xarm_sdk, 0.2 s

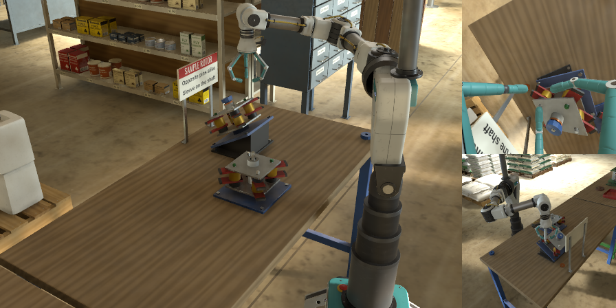R 535 -519 210, 0 1 -100, -23 97 1, 47, tips 0 -30 168, 26 15 168, -26 15 167. Base. Camera 217 1489 988, 17 -86 -48, -98 -18 -1
arm.set_servo_cartesian([535.0, -518.8, 209.9, 179.2, 0.3, -166.9])
arm.set_gripper_position(229)
arm.move_thumb(0.0, -29.9, 167.6)
arm.move_index(25.9, 15.2, 167.8)
arm.move_middle(-25.7, 15.1, 167.4)
base.move(0.0, 0.0, 0.0)

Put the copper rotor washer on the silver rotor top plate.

arm.set_servo_cartesian([548.1, -587.4, 163.2, 179.9, 0.4, -166.9])
arm.move_thumb(0.0, -30.8, 167.9)
arm.move_index(26.4, 15.3, 167.5)
arm.move_middle(-25.7, 15.1, 167.3)
